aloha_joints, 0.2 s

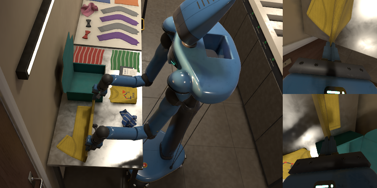R joints -23 10 106 -8 -96 111, 533 -60 147, 37 0 -93, 93 0 37, 4. L joints 17 8 109 6 -95 75, 536 328 146, 38 0 -93, -93 1 -38, 4. Torso joints 733. Base. Camera 417 1044 1653, -11 -61 -79, -99 1 13
[0.295, 0.143, 1.894, 0.112, -1.666, 1.300, 0.04, -0.398, 0.179, 1.851, -0.145, -1.677, 1.929, 0.04, 0.733, 0.000, 0.000, 0.000]

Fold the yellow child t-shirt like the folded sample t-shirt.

[0.306, 0.096, 1.912, 0.116, -1.631, 1.287, 0.00, -0.414, 0.131, 1.869, -0.159, -1.638, 1.946, 0.00, 0.733, 0.000, 0.000, 0.000]
